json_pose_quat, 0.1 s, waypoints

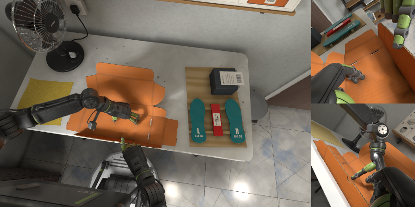R 218 -73 65, 37 27 -89, 70 54 46, 72, tips 15 -12 123, 15 106 124, 6 43 75, -10 40 66, -22 39 60. L 356 -23 16, -12 -5 -99, -11 99 -4, 95, tips 11 9 124, 24 -99 125, 5 -102 125, -10 -40 63, -22 -39 57. Base. Camera 173 -187 809, 35 4 -94, 14 -99 1
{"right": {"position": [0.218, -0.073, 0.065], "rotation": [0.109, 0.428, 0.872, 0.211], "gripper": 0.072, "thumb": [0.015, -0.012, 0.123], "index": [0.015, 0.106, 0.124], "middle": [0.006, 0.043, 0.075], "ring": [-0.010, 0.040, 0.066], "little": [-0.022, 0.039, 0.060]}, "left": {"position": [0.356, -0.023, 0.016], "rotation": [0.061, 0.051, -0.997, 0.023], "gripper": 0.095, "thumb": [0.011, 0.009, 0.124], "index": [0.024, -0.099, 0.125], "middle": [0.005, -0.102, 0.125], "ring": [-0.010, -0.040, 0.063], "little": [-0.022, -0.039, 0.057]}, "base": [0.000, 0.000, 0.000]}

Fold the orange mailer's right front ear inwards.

{"right": {"position": [0.202, -0.119, 0.064], "rotation": [0.078, 0.382, 0.907, 0.160], "thumb": [0.015, -0.013, 0.123], "middle": [0.006, 0.044, 0.074], "little": [-0.021, 0.039, 0.060]}, "left": {"position": [0.349, -0.019, 0.001], "rotation": [0.073, 0.056, -0.996, 0.020], "gripper": 0.080, "thumb": [0.015, 0.005, 0.125], "index": [0.024, -0.100, 0.125], "middle": [0.006, -0.101, 0.126], "ring": [-0.010, -0.040, 0.064], "little": [-0.021, -0.039, 0.058]}}
